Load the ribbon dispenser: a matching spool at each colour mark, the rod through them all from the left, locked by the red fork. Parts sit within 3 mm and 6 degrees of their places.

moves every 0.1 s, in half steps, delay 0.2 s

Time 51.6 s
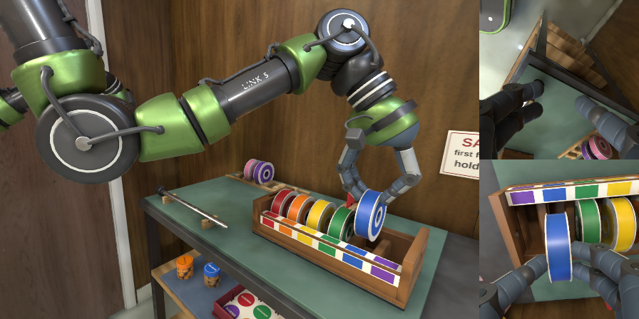C514 R555536342513598515429498570019t500482645i512518646m488518647e457509325 L419527436527596501527491596030t500524646i512477647m488477647e337514373

R497532499
R497522499
R497512499
R496504498
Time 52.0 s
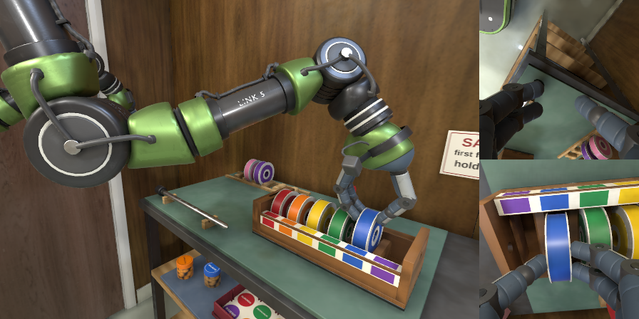C514 R555544342513598515429498570019t500482645i512518646m488517646e454510324 L419527436527596501527491596030t500524646i512477647m488477647e337514373

hold
hold
hold
R499498498t500505498i500495498m500494498
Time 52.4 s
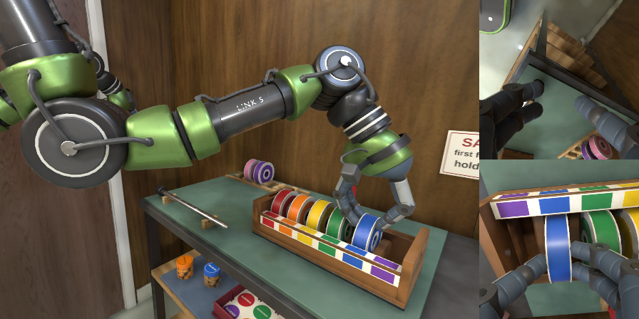C514 R555546341513598515429499570019t500482645i512518646m488517646e454510324 L419527436527596501527491596030t500524646i512477647m488477647e337514373

R501498497t500502499i500498499m500498499
Rt500499500i500501500m500501500
R499494498t500498500i500503500m500502500
R497474499t500497500i500504500m500504500
R496450505t500497500i500504500
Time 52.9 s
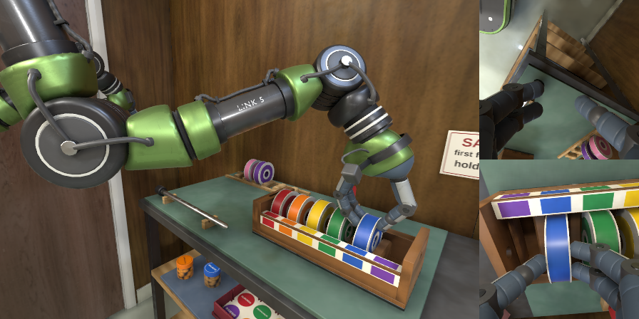C514 R555546341513598515429499570020t500481645i512518646m488517646e454510324 L419527436527596501527491596030t500524646i512477647m488477647e337514373

R487438532t500497500i500502500m500503500
R475442563m500502500
R465462591502500499500i500501500
R460482605t500499500
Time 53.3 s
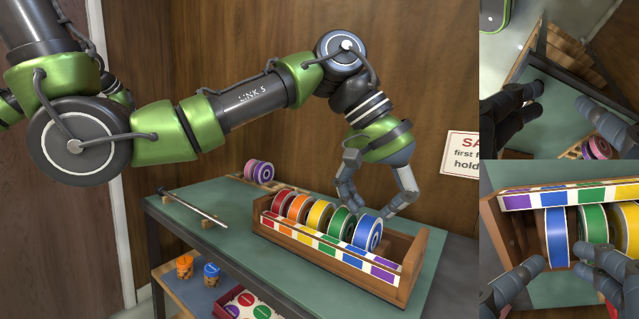C514 R555539343514598515429499570027t500477645i512522646m488521646e455510325 L419527436527596501527491596030t500524646i512477647m488477647e337514373

R456496615502500499500
R457498616
R457500616502500499500
R456500615502500499500
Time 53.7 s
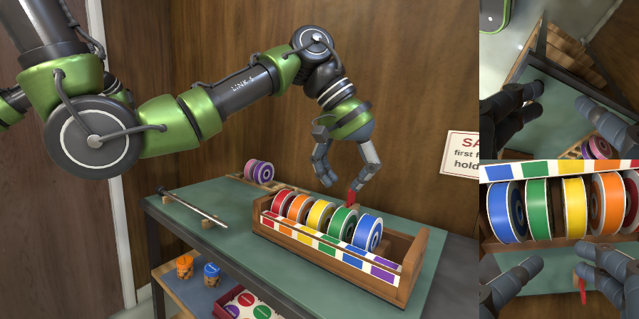C514 R549535360514598516429499571030t500476645i512523646m488522646e455509330 L419527436527596501527491596030t500524646i512477647m488477647e337514373

R456498615501500497500
R456498615
R456500615502500499500
R457500616503500498500
